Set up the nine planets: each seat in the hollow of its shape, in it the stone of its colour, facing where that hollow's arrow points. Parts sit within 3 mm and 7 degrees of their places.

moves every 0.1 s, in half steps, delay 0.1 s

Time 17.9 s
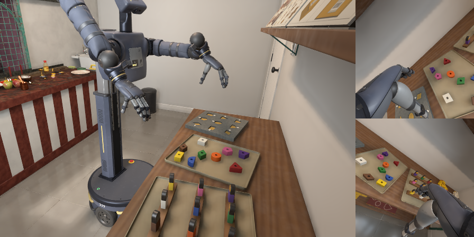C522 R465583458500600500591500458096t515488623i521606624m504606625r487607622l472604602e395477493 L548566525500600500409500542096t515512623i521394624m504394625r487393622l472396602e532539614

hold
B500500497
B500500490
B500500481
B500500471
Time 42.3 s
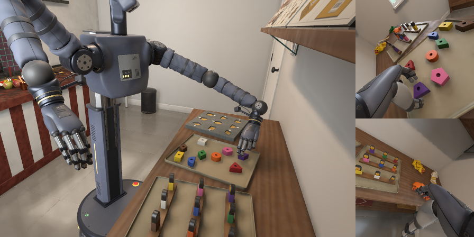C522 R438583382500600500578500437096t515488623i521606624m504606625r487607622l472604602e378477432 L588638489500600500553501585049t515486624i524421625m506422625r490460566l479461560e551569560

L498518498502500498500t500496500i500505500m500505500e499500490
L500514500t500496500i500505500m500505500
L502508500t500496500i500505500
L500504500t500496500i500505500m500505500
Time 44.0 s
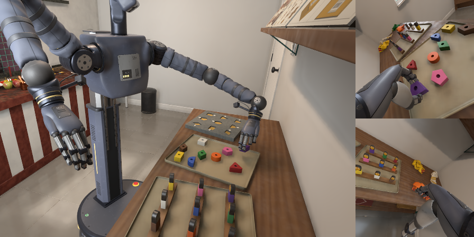C522 R437583382500600500578500437096t515488623i521606624m504606625r487607622l472604602e378477432 L590631495500600500544500590030t515476624i523431625m506432625r491460558l479461553e553565572

L519490592500460502500e490480612
L519494602500458502500e484480609
L518496604500456500500m500517494r500499499l500499499e476478607
L521496602500456500500e471474598
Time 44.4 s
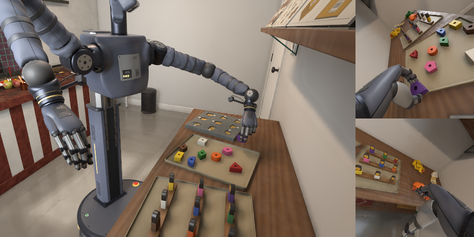C522 R438583382500600500578500437096t515488623i521606624m504606625r487607622l472604602e378477432 L593630514500600500518500598030t515476624i523431625m506432625r490459557l479460552e551562590

L521494602500456500500e469468588
L519496602500456502500t502467488r500498499l500499500
L518498604500456502500
L520500604500456500500
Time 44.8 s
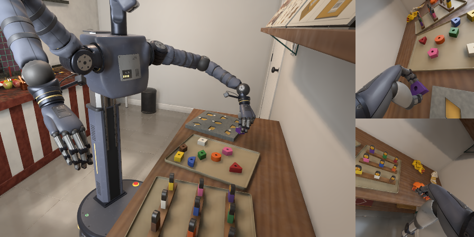C522 R438583382500600500578500437096t515488623i521606624m504606625r487607622l472604602e378477432 L598629536499600500484500599030t515476624i523432625m507432625r490458556l478458551e544555610

L521502602500456500500
L519504602500456500500
L519506602502456500500
L521508602502456500500
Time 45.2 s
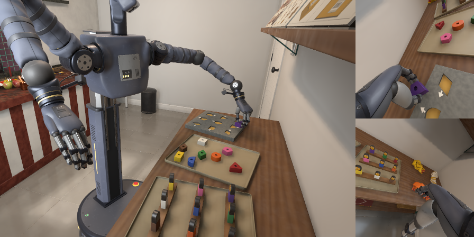C522 R438583382500600500578500437096t515488623i521606624m504606625r487607622l472604602e378477432 L603630562499600500448500585030t515476624i523432625m507431625r490457556l478458551e535547625

L521510602500456500500
L521510602500458500500
L519508598502460500500
L516504581502464500500
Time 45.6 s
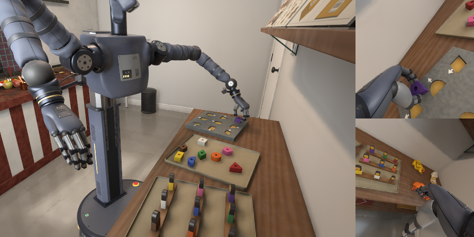C522 R438583382500600500578500437096t515488623i521606624m504606625r487607622l472604602e378477432 L607632582499600499426500567030t515476624i523432625m507431625r490457556l478458551e531543629

L513502565500472498500
L507506539500484498500
L503512518502492500500
L502514506
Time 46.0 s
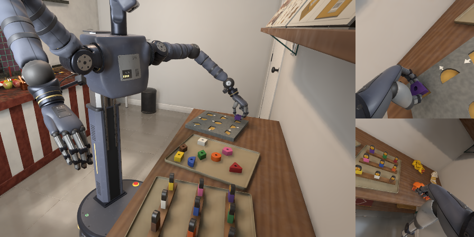C522 R437583382500600500578500437096t515488623i521606624m504606625r487607622l472604602e378477432 L609633594500600499415500552030t515476624i523432625m507431625r490457556l478458551e529540632

L500510502t504467489
L500504500500500500500
hold
hold
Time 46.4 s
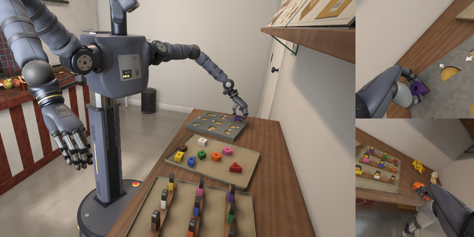C522 R438583382500600500578500437096t515488623i521606624m504606625r487607622l472604602e378477432 L609635594500600500414500551030t515477624i523432625m507432625r490457556l478458551e529541631

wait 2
L500502498
L500504498
L498506498500498500500
L498508498
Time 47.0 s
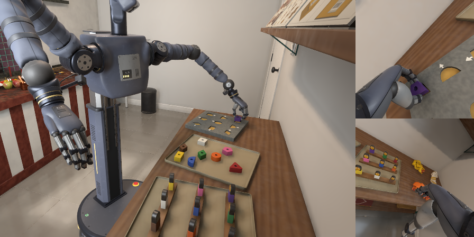C522 R438583382500600500578500437096t515488623i521606624m504606625r487607622l472604602e378477432 L609636594500600500414500551030t515477624i523432625m507432625r490457556l478458551e529541631

L500508500
L500508502
L500508500
L500508500
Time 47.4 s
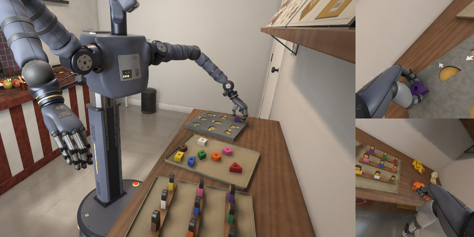C522 R438583382500600500578500437096t515488623i521606624m504606625r487607622l472604602e378477432 L609637594500600500414500551030t515477624i523432625m507432625r490457556l478458551e530542630

L500508500
L500506500
hold
hold
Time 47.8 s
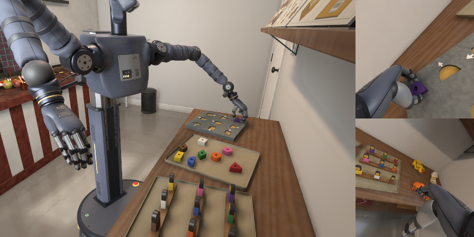C522 R437583382500600500578500437096t515488623i521606624m504606625r487607622l472604602e378477432 L609639594500600500414500551030t515477624i523432625m507432625r490457556l478458551e530543630

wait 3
Lt502482496i500508498m499509497
L498500500t501500500i500501500m500501500
L498498500t500501500i500498500m500499500
L500496500t500502500i499497500m500497500
L500488500t500503500i500497500m500497500
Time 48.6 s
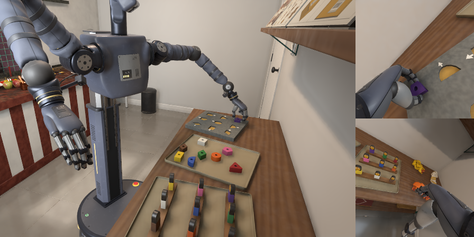C522 R438583382500600500578500437096t515488623i521606624m504606625r487607622l472604602e378477432 L609639594500600500414500551033t515479625i524430626m506430626r490457556l478458551e530543630

L500478500t500507500i500493500m500493500r500501502l500501501
L498468496t500514500i500486500m500486500r500503503l501502505
L495464490500502500500t500515500i500484500m500484500r500501505l500501503
L484472471500504500500t500510500r500501503l501502504
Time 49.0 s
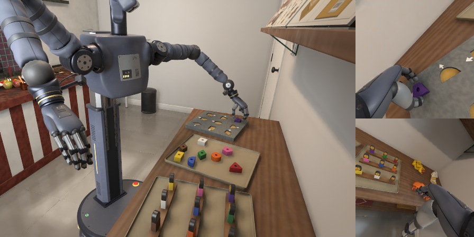C522 R438583382500600500578500437096t515488623i521606624m504606625r487607622l472604602e378477432 L609634593500600500414500551055t515489625i524419626m506419626r490459558l478460554e528540632

L475482452500506500500r500500502l501502503
L465490431500508500500r500499504
L458494417500508500500r500500504l500500502
L457496409498508500500
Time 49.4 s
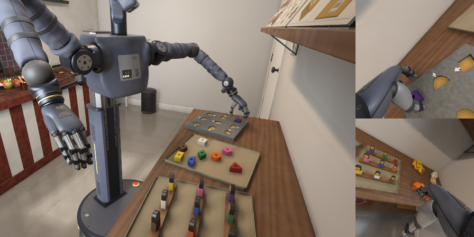C522 R438583382500600500578500437096t515488623i521606624m504606625r487607622l472604602e378477432 L604630583500600500416500555070t515496625i524411626m506411626r490459562l479462557e528538632

L455500406498510500500l500500501
L453500406500510500500r500501501l500500501
L455500406500510500500r500501501l500500501
L455500406500510500500
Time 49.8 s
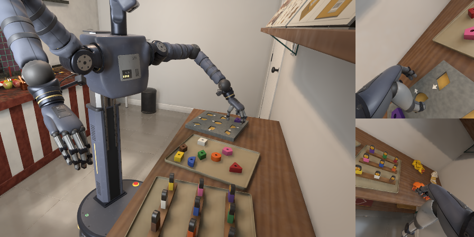C522 R437583382500600500578500437096t515488623i521606624m504606625r487607622l472604602e378477432 L593630560500600500421500561070t515496625i524411626m507411626r490460565l478462559e531543629

L455500406500510500500
L455500408500510500500e529528466
L455500408500510500500
L455498406500510500500
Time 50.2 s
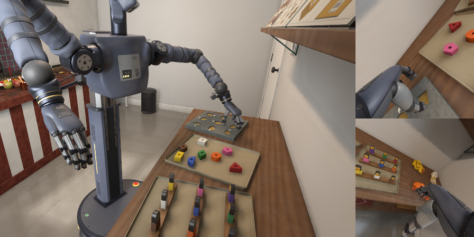C522 R437583382500600500578500437096t515488623i521606624m504606625r487607622l472604602e378477432 L584630542500600500425500566070t515496625i524411626m507411626r490460566l478461559e535548625

L453502408500510502500
L455502406500510500500
L455504406500510500500
L453506408500510500500
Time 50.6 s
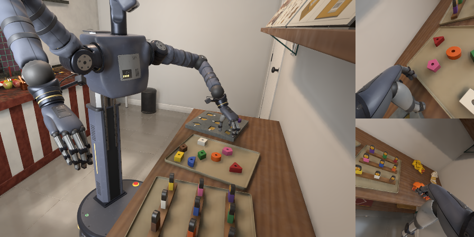C522 R437583382500600500578500437096t515488623i521606624m504606625r487607622l472604602e378477432 L572630519500600500431500573070t515496625i524411626m506411626r490460566l478461559e543559611

L453508408500510500500e525538432
L455508406498510500500
L457508409500510500500
L458508419500508500500
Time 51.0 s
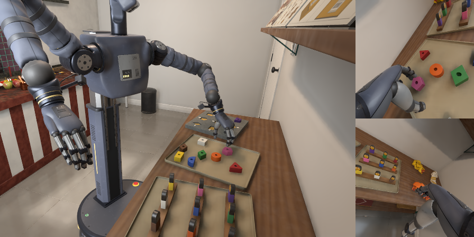C522 R438583382500600500578500437096t515488623i521606624m504606625r487607622l472604602e378477432 L562632498500600500437500578070t515496625i524411626m506411626r490460566l478461559e547568595

L465506431500508500500
L475506452
L486504473498502500500
L493504487498502500500
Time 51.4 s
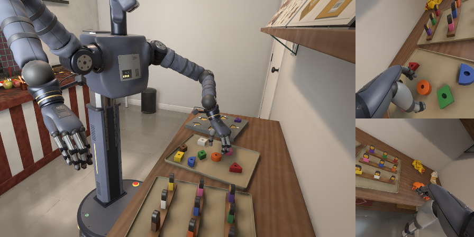C522 R437583382500600500578500437096t515488623i521606624m504606625r487607622l472604602e378477432 L555633485500600500441500580070t515496625i524411626m506411626r490460566l478461559e548573584

L498504498
hold
L500502500
hold
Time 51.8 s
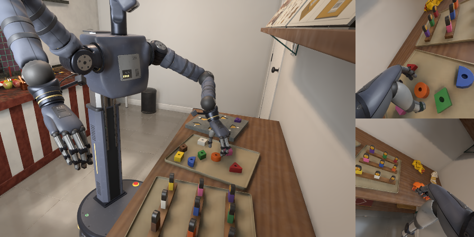C522 R438583382500600500578500437096t515488623i521606624m504606625r487607622l472604602e378477432 L555634484500600500441500581070t515496625i524411626m506411626r490460566l478461559e548573584

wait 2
L500502502t500497500i500504500m500505500
L500504500
L502508500i500504500m500505500
L500510500t500497500i500504500m500505500
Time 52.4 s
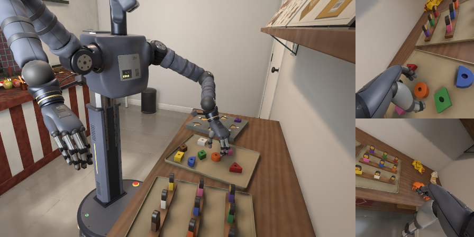C522 R437583382500600500578500437096t515488623i521606624m504606625r487607622l472604602e378477432 L555635484500600500441500581065t515494625i524414626m506414626r490460566l478461559e548573584

L500518500502500498500t500497500i500504500m500506500
L502524500i500504500m500506500
L502522500t500497500i500505500m500506500
L500518500t500496500i500505500m500506500
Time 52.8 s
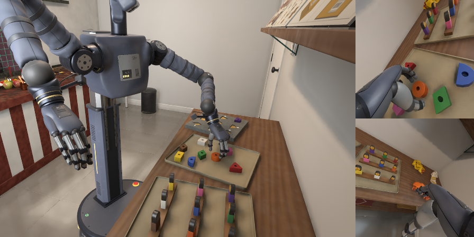C522 R437583382500600500578500437096t515488623i521606624m504606625r487607622l472604602e378477432 L555639484500600501441500581055t515491625i524419626m506422626r490460566l478461559e547576583

L500512500i500505500m500501500
L500508502t500496500i500506500
L500504500t500496500i500506500e502496498
Lt500495500i500506500
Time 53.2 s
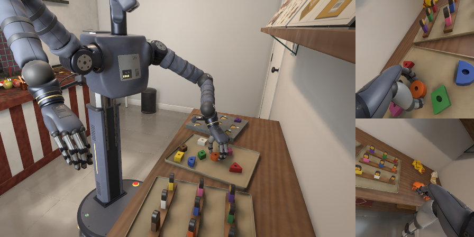C522 R437583382500600500578500437096t515488623i521606624m504606625r487607622l472604602e378477432 L555642484500600500441500581047t515486625i524425626m506424626r490460566l478461559e547576583

Lt500499500i500501500m500501500
Lt501486498i499506498m500507498r500500499l501499499
Lt502473494i499512497m499513496r500500497l501499498
Lt503465490i498518495m499516494l501499497
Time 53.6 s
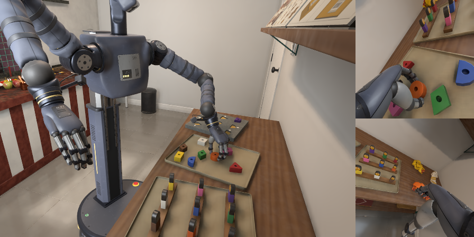C522 R437583382500600500578500437096t515488623i521606624m504606625r487607622l472604602e378477432 L555642484500600500441500581042t515484625i524427625m506426625r490460565l479461559e547576583

L500498500r500500497
L500490500t503466490i498521495m500517495r500500497l500500498
L500478500498498502500r500500497l500500498
L500462504r500500497l500500498
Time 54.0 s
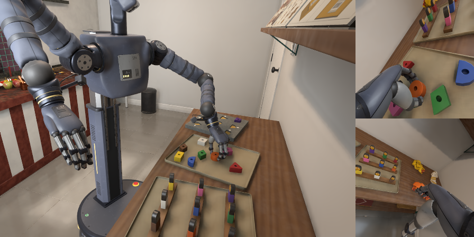C522 R438583382500600500578500437096t515488623i521606624m504606625r487607622l472604602e378477432 L555641484500600500441500581040t515482624i524428625m506427625r490460562l479460556e547576583

L501452510500496500500
L504458526500488500500i497519494r500499497l500499498
L509472547500480500500
L513482569500470500500
